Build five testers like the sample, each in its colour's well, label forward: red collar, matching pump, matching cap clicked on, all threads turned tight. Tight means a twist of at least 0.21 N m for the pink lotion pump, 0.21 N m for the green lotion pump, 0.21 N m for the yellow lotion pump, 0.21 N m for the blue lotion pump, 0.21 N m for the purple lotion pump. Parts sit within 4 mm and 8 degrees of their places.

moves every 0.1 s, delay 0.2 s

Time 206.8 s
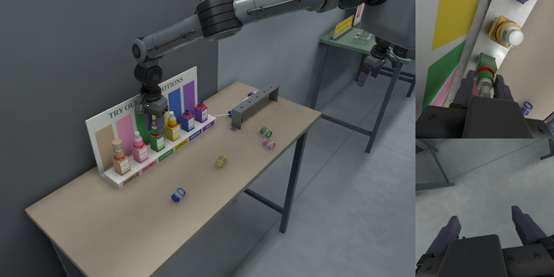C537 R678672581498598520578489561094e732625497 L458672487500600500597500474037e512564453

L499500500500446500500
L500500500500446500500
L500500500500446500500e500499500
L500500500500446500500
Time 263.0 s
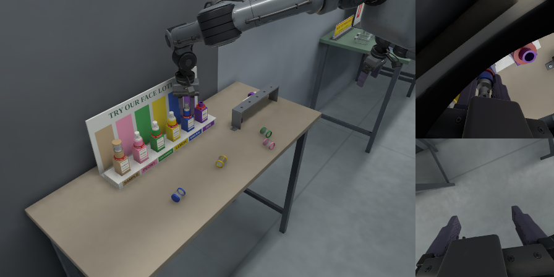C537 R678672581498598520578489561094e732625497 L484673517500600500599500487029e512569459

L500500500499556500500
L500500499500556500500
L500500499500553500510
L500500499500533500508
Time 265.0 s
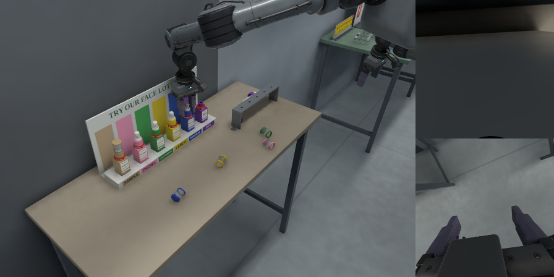C537 R678672581498598520578489561094e732625497 L484673517500600500566500575037e512571458

L500500500500448500479
L500500500500468500500
L500500499500488500500
L500500500
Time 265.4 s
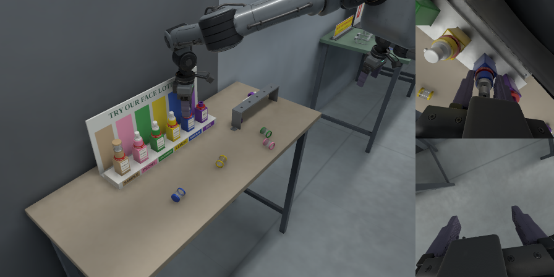C537 R678672581498598520578489561094e732625497 L484673517500600500503500600037e513573458

hold
hold
L500500500500503500500
L500500500500516500500
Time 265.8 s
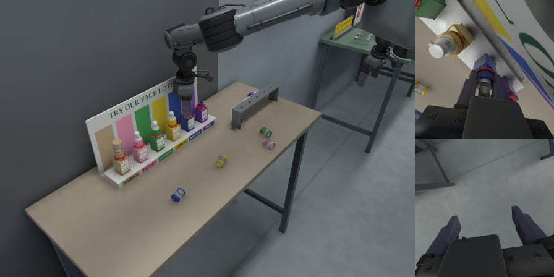C537 R678672581498598520578489561094e732625497 L484673517500600500500500600029e513573458

L500500500500531500500
L500500500500545500500
L500500500500553500500e497494503
L500500500500556500500
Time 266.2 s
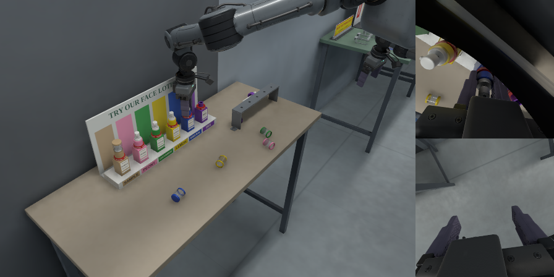C537 R678672581498598520578489561094e732625497 L484673517500600500543500591029e513572458

L500500500500557500500
L500500500500558500500
L500500500499558500500
L500500500499557500500
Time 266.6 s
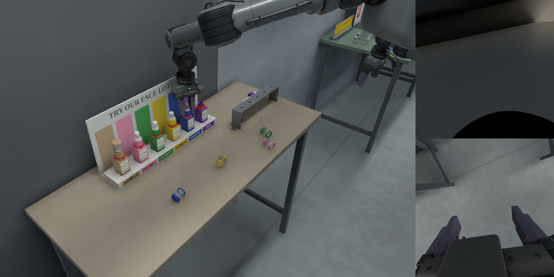C537 R678672581498598520578489561094e732625497 L484673517500600500596500526029e512570458

L500500500500557500500
L500500499500557499500
L500500499499555500500
L500500499499544500500
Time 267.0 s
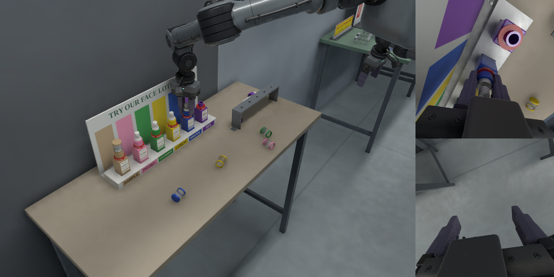C537 R678672581498598520578489561094e732625497 L484673517500600500583500444029e511569459

L500500499500532500500
L500500500500527500500
L500500500500524500500
L501500500500515500500
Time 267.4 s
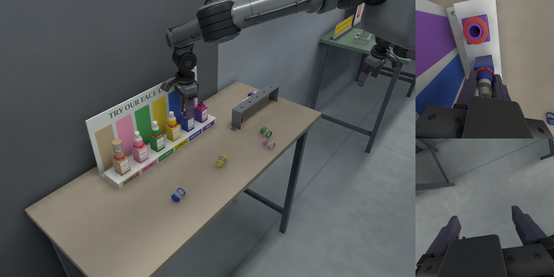C537 R678672581498598520578489561094e732625497 L484673517500600500542500409030e511568459

L500500500500506500500
hold
hold
L500500500500501500513
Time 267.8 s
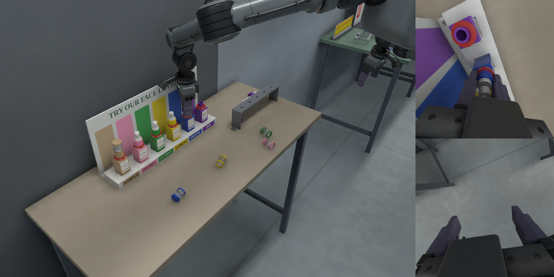C537 R678672581498598520578489561094e732625497 L484673517500600500529500404029e511568459

hold
hold
L501500500500500500500
hold
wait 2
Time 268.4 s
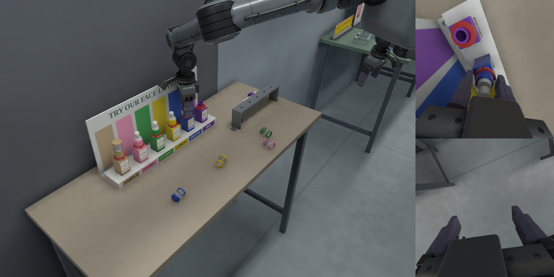C537 R678672581498598520578489561094e732625497 L484673517500600500529500404042e511568459

hold
L499500500500492500495
L499500500500483500500
L500500500500476500500
L501500500500474500500
L501500500500483500500
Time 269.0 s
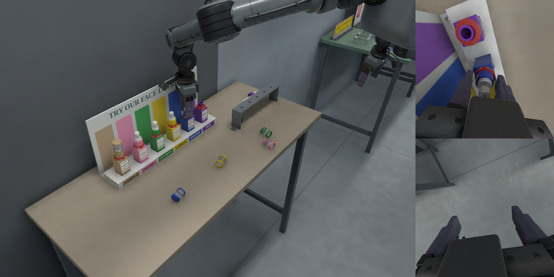C537 R678672581498598520578489561094e732625497 L484673517500600500545500411042e511568459

hold
hold
L499500500500500500478
hold
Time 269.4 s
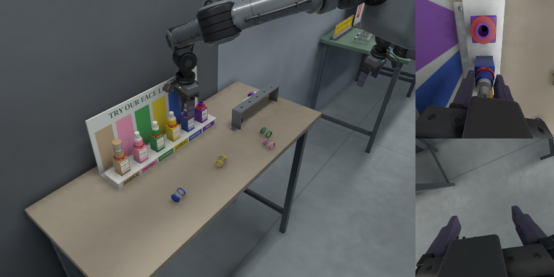C537 R678672581498598520578489561094e732625497 L484673517500600500562500422037e511569459

L500500500
hold
L500500500500502500500
L500500500500511500500
L500500500500520500500
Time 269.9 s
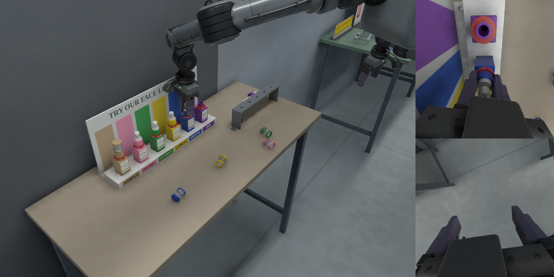C537 R678672581498598520578489561094e732625497 L484673517500600500562500422029e511569459

L500500500500525500500
L500500500500525500500
L500500500500516500500
hold
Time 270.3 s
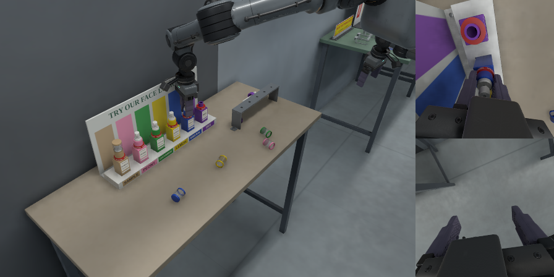C537 R678672581498598520578489561094e732625497 L484673517500600500538500407030e511568459

hold
L500500500500500500513
hold
hold
hold
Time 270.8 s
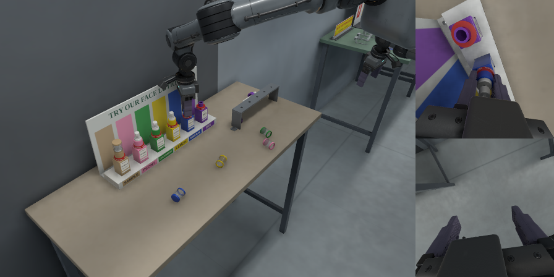C537 R678672581498598520578489561094e732625497 L484673517500600500529500404029e511568459

hold
hold
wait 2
L500492500
L501483500500500500505
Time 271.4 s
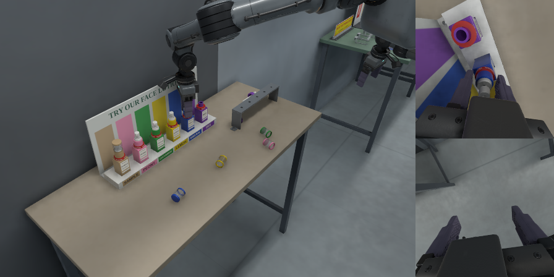C537 R678672581498598520578489561094e732625497 L484673517500600500529500404042e511568459

L504471504500499500500
L510465511500498500500
L522475523500495501500
L532491534500491502500e499509517
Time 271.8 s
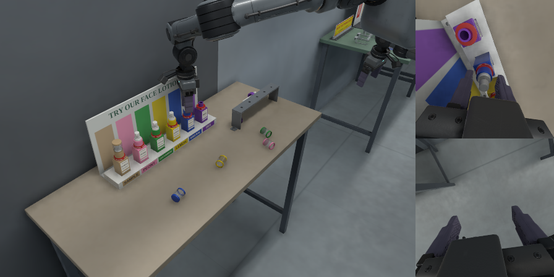C537 R678672581498598520578489561094e732625497 L485664519500600500530500405042e511564457

L539499539499489503500e499515528
L539500540498489504500e500516534
L537500539498489505500e501514540
L537500539498488505500e502508545
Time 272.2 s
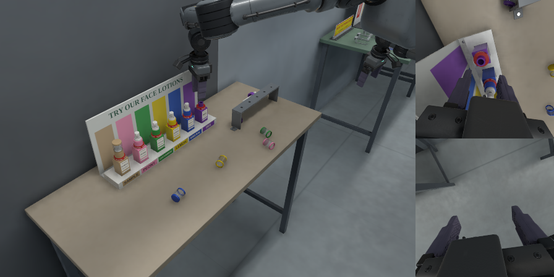C537 R678672581498598520578489561094e732625497 L500659533496600499543501410047e510569468

L538500539497488505500e504503551
L538500539497488505500e507496558
L538500539498488504500e510490559
L537500538498488504500e515488560
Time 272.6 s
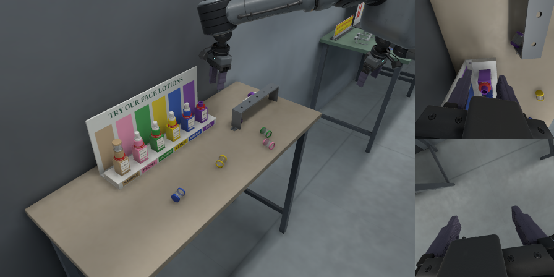C537 R678672581498598520578489561094e732625497 L516660550489599494558502418047e512570490

L537500538498488503500e521490560
L538500538498488502500e526490557
L539502538498488501500e531490555
L539505538498489501500e536488553
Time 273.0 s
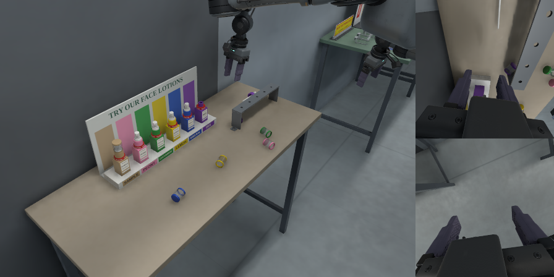C537 R678672581498598520578489561094e732625497 L533659567485598489572503430047e521565516

L538511537498493501500e542491551
L535519534498496500500e547496547
L526532525497497500500e548506537
L516542516498499500500e542519525
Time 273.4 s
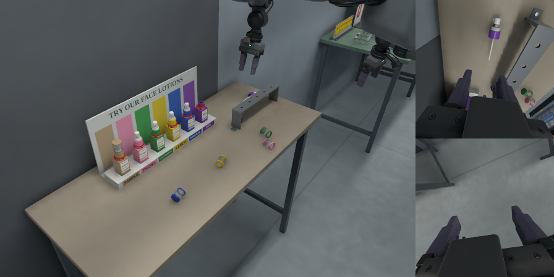C537 R678672581498598520578489561094e732625497 L550663584485597483580502441047e540562538

L508542507
L503536501
L500525499500500500500
L499515499
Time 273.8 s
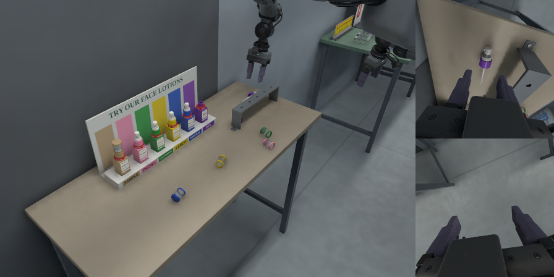C537 R678672581498598520578489561094e732625497 L556680590485597480582500442047e554571546

L499507499
hold
hold
hold
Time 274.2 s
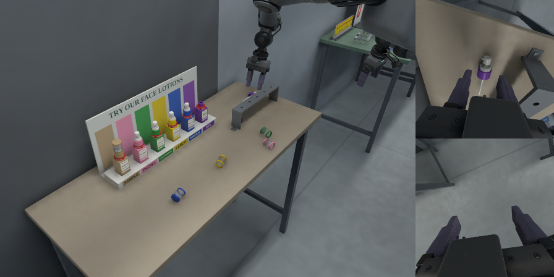C537 R678672581498598520578489561094e732625497 L556686590485597480582500442047e556574546

L499507499
L498514498
L498520496
L498521496500501500474
